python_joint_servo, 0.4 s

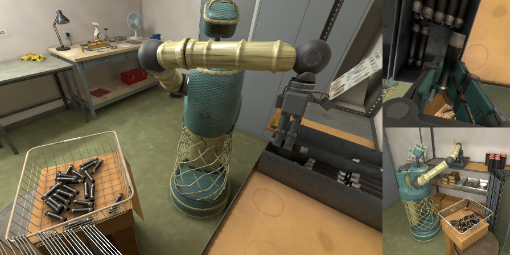R joints 122 -3 92 76 109 94 12, 653 315 1247, 21 3 -98, 91 -36 19, 21. Torso joints 571. Base. Camera 1150 143 1587, -79 -18 -58, -26 96 6
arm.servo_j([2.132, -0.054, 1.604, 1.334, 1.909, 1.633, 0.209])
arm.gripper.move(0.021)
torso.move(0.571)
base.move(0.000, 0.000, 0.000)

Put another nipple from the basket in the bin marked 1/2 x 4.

arm.servo_j([2.092, -0.108, 1.540, 1.350, 1.863, 1.660, 0.227])
arm.gripper.move(0.000)
